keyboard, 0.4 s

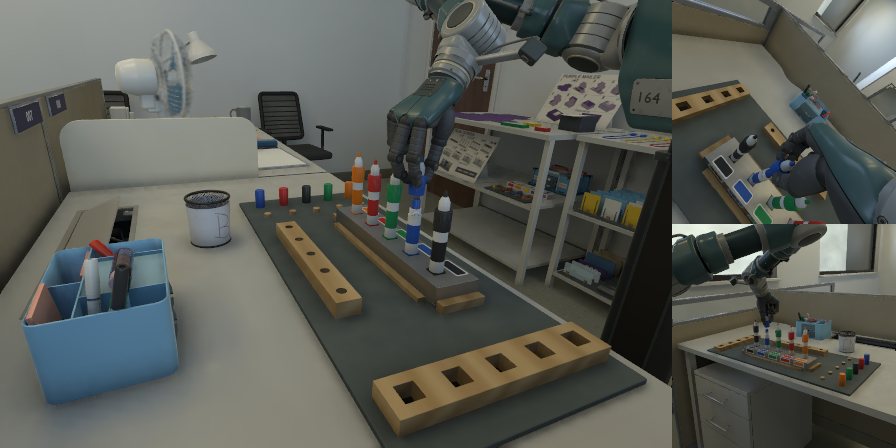R 127 140 558, -1 100 0, -76 0 -65, 15, tips 14 33 126, 23 64 124, 3 64 123, -10 40 66, -21 39 59. Base. Camera 304, 1 36 93, 100 -3 0

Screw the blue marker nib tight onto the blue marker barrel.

> d1 f7 w1 i1 l2 x15
